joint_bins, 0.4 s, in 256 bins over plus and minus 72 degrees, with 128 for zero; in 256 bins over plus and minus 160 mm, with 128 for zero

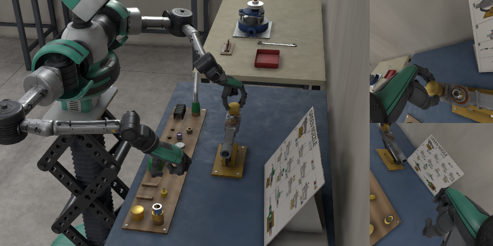R joints 94 101 -93 114 98 -53 -15, 412 -409 1044, 0 -1 -100, 90 43 0, 27, tips 16 17 107, 16 76 107, 6 44 74, -10 40 66, -21 39 60. L joints 83 36 -91 103 43 -94 106, 525 127 984, 4 -2 -100, -79 -61 -2, 39, tips 15 -20 124, 24 -73 126, 7 -74 126, -10 -40 66, -21 -39 60. Torso joints 328. Base. Camera 731 -1568 1969, -19 83 -53, 98 21 -3

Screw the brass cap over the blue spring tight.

128 128 128 128 128 128 128 73 128 128 128 128 128 128 128 128 128 128 128 128 128 128 128 130 151 125 139 134 179 65 89 128 124 128 128 131 127 128 130 127 128 128 128 128 128 128 128 128 128 128
